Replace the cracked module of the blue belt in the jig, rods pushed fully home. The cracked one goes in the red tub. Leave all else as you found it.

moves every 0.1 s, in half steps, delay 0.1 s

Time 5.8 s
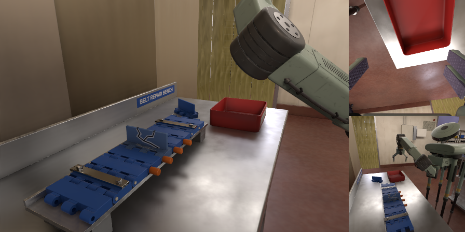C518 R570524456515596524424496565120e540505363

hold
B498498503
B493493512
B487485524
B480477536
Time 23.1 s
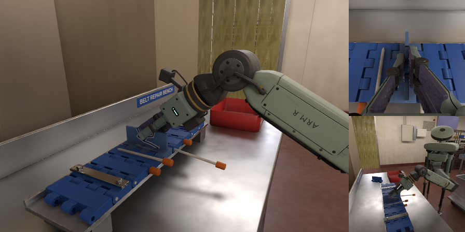C518 R484553380430562536546500589006e599557324

R500460500
R504438505
R509428511498502501500
R529436533498510501500
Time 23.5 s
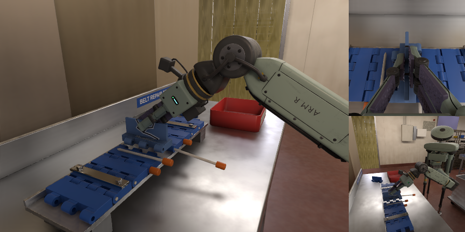C518 R484545380430562536546500589006e598552324

R550454555500516500500
R564478572500522500500
R570498580500526500500
R574508584502526499500e500524497
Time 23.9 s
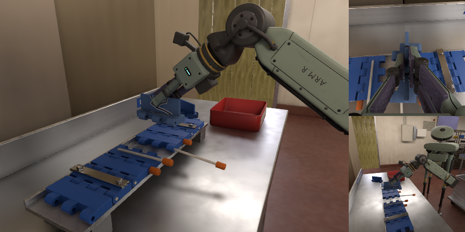C518 R494535391434562543555501583006e598547324

R574510581502526499500
R575510586502526499500
R573508583500526500500
R575510586500528500500
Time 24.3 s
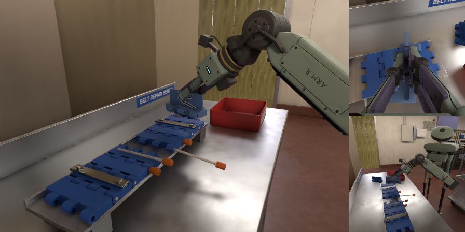C518 R510537408443561555570500572006e598551324

R574508581502526499500
R576508583502526499500
R573508583500526500500e478510523
R574510584499526498500
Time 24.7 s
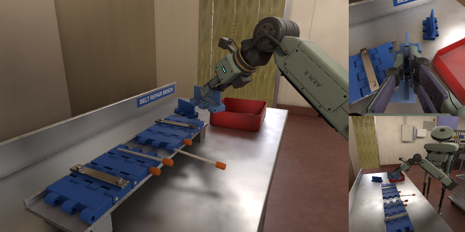C518 R526539426455561565582500557006e596554326

R574508581499526498500
R576510583502526499500
R573508580502526499500
R573508580500526500500
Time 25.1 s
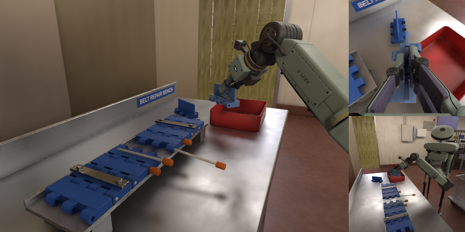C518 R542541444468562572591500541006e590554332

R568506576500524500500
R558506564500520500500
R541504544502514499500
R521500522
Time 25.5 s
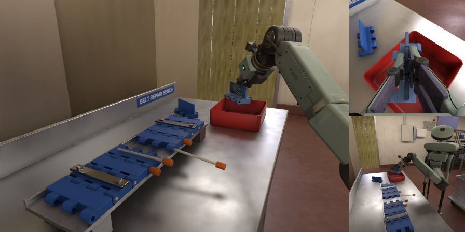C518 R557542460481562576597500524006e584553339

hold
R500500500
hold
R500504500
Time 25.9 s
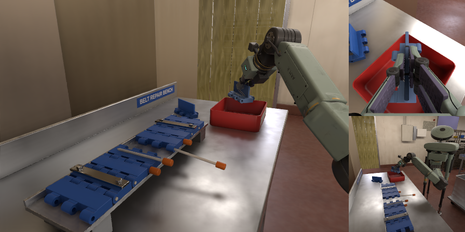C518 R559542463484562577598499521006e583553341

R500528500
R502556499e509544492
R502576499e514560491
R500580500
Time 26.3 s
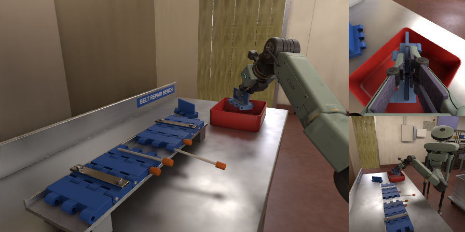C518 R560551463483562577598500521006e584558340

R499562498
R502540499
R502520499
hold
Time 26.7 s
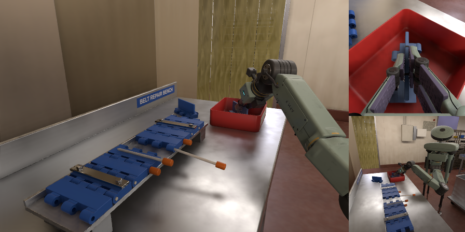C518 R560563463483561577598499521006e587568338

hold
R500500500500500500530
hold
hold
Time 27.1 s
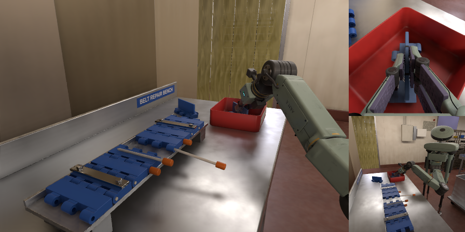C518 R560563463483562577598500521010e587568338

hold
hold
hold
R500496500
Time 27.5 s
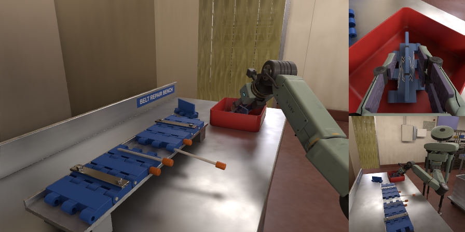C518 R560563463483562577598500521036e587568338

R500478497
R501454494
R501428492
R494416492
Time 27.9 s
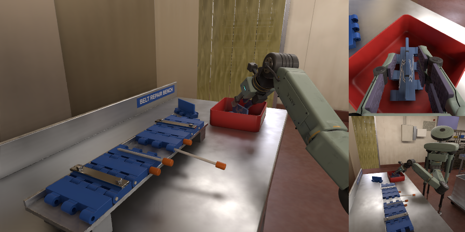C518 R560556462483562577598500521036e587565338

R470426501500494500500
R443448513500486500500
R420480522500480500500
R409508528501480502500
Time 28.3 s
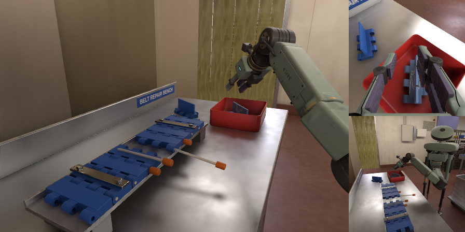C518 R551542463479562575596500528036e583553342

R403522533501478502500
R403526533501476502500
R404526532501476502500e475502542
R409526528500478500500
